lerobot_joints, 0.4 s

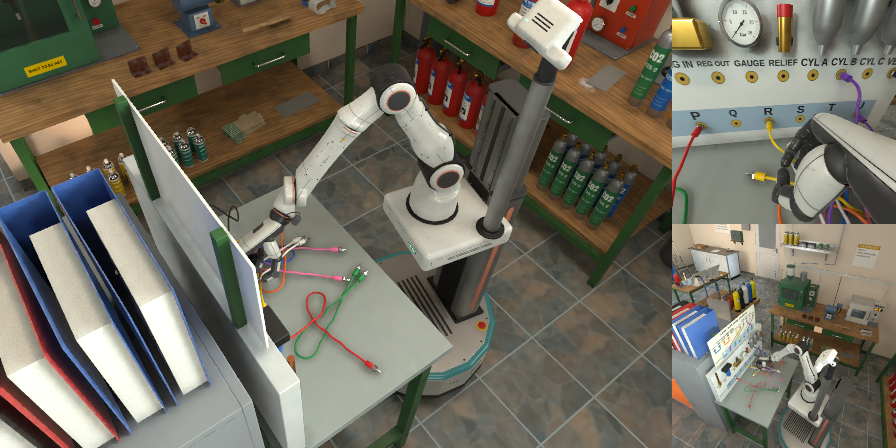R joints 10 24 121 99 30 -94, 665 53 65, 11 54 -83, 98 -20 0, 0, tips 25 54 155, 26 79 157, 9 62 106, -14 57 94, -30 56 85. Torso joints 540. Base. Camera 831 953 1409, -26 -58 -77, -92 39 1
{"j1.pos": 9.9, "j2.pos": 24.4, "j3.pos": 120.9, "j4.pos": 99.3, "j5.pos": 30.5, "j6.pos": -93.7, "grip.pos": 0, "thumb_x.pos": 24.8, "thumb_y.pos": 54.3, "thumb_z.pos": 154.6, "index_x.pos": 26.1, "index_y.pos": 79.1, "index_z.pos": 156.7, "middle_x.pos": 9.2, "middle_y.pos": 61.6, "middle_z.pos": 105.5, "ring_x.pos": -13.7, "ring_y.pos": 57.3, "ring_z.pos": 93.5, "little_x.pos": -30.1, "little_y.pos": 55.5, "little_z.pos": 84.7, "t1.pos": 540.2, "forward.pos": 0.0, "left.pos": 0.0, "turn_left.pos": 0.0}

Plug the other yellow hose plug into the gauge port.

{"j1.pos": 9.0, "j2.pos": 28.4, "j3.pos": 120.8, "j4.pos": 107.3, "j5.pos": 31.7, "j6.pos": -102.1, "grip.pos": 0, "thumb_x.pos": 24.8, "thumb_y.pos": 54.1, "thumb_z.pos": 154.7, "index_x.pos": 25.9, "index_y.pos": 79.4, "index_z.pos": 156.8, "middle_x.pos": 9.1, "middle_y.pos": 61.6, "middle_z.pos": 105.5, "ring_x.pos": -13.7, "ring_y.pos": 57.3, "ring_z.pos": 93.7, "little_x.pos": -30.0, "little_y.pos": 55.7, "little_z.pos": 85.0, "t1.pos": 540.2, "forward.pos": -0.1, "left.pos": 0.0, "turn_left.pos": 0.0}
